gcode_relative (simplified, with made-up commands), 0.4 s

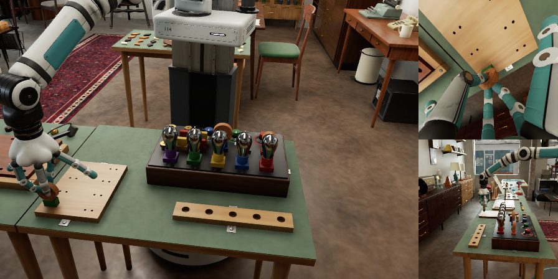R 767 -142 92, 0 0 -100, 98 18 0, 15, tips 0 -17 148, 113 -37 129, 9 12 147, -8 12 148, -112 -36 130. Base. Camera 1265 424 633, -82 -23 -53, -29 96 3

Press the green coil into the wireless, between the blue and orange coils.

G91 G1 X-0.8 Y0.8 Z74.8 A0.0 B0.0 C0.0 S15.5
M100 (thumb) 0.0 25.8 -22.3
M100 (index) -7.7 2.4 7.0
M100 (middle) -14.0 -19.6 -19.5
M100 (ring) 12.7 -19.6 -18.5
M100 (little) 9.9 2.7 8.1
